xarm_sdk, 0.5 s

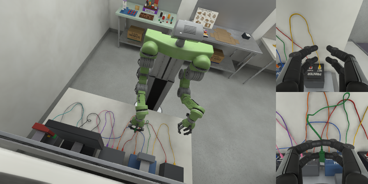R 535 -139 157, 12 0 -99, 0 100 0, 0, tips 18 -6 129, 18 4 131, -18 11 128, -18 -13 129. L 451 240 151, 24 0 -97, 0 100 0, 22, tips 19 19 147, 18 -19 146, -18 -19 146, -18 19 147. Base. Camera 893 -173 1124, -59 -2 -81, -23 96 14
right.set_servo_cartesian([535.4, -138.7, 157.5, -179.9, 6.9, 180.0])
right.set_gripper_position(0)
right.move_thumb(18.0, -6.2, 129.3)
right.move_index(18.4, 4.2, 131.4)
right.move_middle(-18.4, 11.5, 128.5)
right.move_ring(-18.4, -12.7, 129.4)
left.set_servo_cartesian([451.4, 240.0, 150.8, -179.9, 13.9, -179.8])
left.set_gripper_position(146)
left.move_thumb(18.7, 18.9, 146.8)
left.move_index(18.4, -18.7, 146.4)
left.move_middle(-18.4, -18.9, 146.4)
left.move_ring(-18.4, 18.6, 146.9)
base.move(0.0, 0.0, 0.0)

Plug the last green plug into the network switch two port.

right.set_servo_cartesian([535.4, -138.1, 157.6, -179.9, 6.9, 180.0])
right.move_thumb(18.0, 14.6, 111.4)
right.move_index(18.4, -29.3, 96.8)
right.move_middle(-18.4, -20.0, 101.8)
right.move_ring(-18.4, 20.0, 101.6)
left.set_servo_cartesian([451.4, 240.6, 150.7, -179.9, 14.0, -179.8])
left.move_thumb(18.7, 19.1, 146.5)
left.move_index(18.4, -18.8, 146.1)
left.move_middle(-18.4, -19.3, 146.8)
left.move_ring(-18.4, 18.5, 146.9)
base.move(0.0, 17.0, 0.0)
